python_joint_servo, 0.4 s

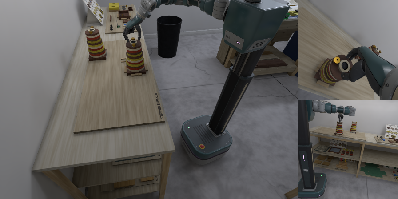R joints 85 78 -80 109 64 -68 48, 542 -361 1108, 0 0 -100, 98 -22 0, 55, tips 15 12 124, 23 82 126, 6 82 125, -10 40 66, -21 39 60. Torso joints 785. Base. Camera 810 626 1584, -24 -66 -71, -93 36 -1
arm.servo_j([1.477, 1.361, -1.404, 1.897, 1.110, -1.187, 0.832])
arm.gripper.move(0.055)
arm.move_thumb(0.015, 0.012, 0.124)
arm.move_index(0.023, 0.082, 0.126)
arm.move_middle(0.006, 0.082, 0.125)
arm.move_ring(-0.010, 0.040, 0.066)
arm.move_little(-0.021, 0.039, 0.060)
torso.move(0.785)
base.move(0.000, 0.000, 0.000)

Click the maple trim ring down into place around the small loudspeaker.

arm.servo_j([1.450, 1.362, -1.414, 1.897, 1.088, -1.157, 0.847])
arm.gripper.move(0.049)
arm.move_thumb(0.015, 0.016, 0.124)
arm.move_index(0.023, 0.080, 0.126)
arm.move_middle(0.006, 0.080, 0.125)
arm.move_little(-0.021, 0.039, 0.059)
